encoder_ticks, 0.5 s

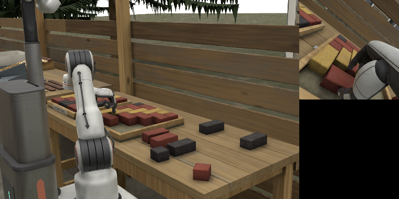R joints -71 31 84 -81 68 82, 454 608 70, 29 2 -96, 95 5 29, 40, tips 21 23 177, 21 107 178, 9 62 105, -14 58 92, -30 55 84. Torso joints 352. Base. Camera -478 -1096 630, 56 79 -25, 81 -59 -3
1236,2405,3006,1128,2825,2978,40,21,23,177,21,107,178,9,62,105,-14,58,92,-30,55,84,352,0,0,2048

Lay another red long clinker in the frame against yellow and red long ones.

1255,2416,2992,1124,2810,2975,25,22,30,176,21,107,178,9,62,104,-14,57,94,-30,55,84,352,0,0,2048
